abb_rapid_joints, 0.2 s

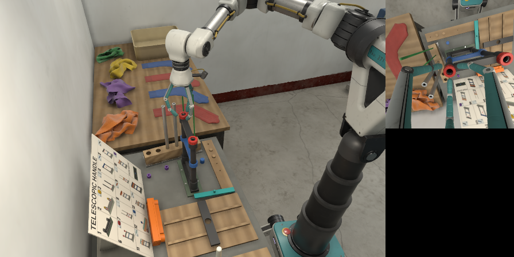R joints 106 48 -115 106 97 -75 -2, 575 -255 302, -1 0 -100, 56 83 0, 45, tips 0 -29 199, 25 14 200, -25 15 199. Torso joints 473. Base. Camera 610 594 951, -6 -76 -65, -100 10 -2
MoveAbsJ [105.9,48.4,-114.9,105.6,96.8,-75.0,-1.9], vmax, fine, tool0;
g_MoveTo 45.3;
Set_thumb [0.0,-29.2,199.1];
Set_index [25.1,14.4,199.6];
Set_middle [-25.0,14.6,199.3];
Set_torso [472.8];
Set_base [0.0,0.0,0.0];

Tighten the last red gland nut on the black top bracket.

MoveAbsJ [104.9,48.6,-113.7,105.6,96.2,-75.8,-32.2], vmax, fine, tool0;
Set_index [25.1,14.2,199.6];
Set_middle [-25.1,14.7,199.2];
Set_torso [474.1];
Set_base [-0.1,0.1,0.0];
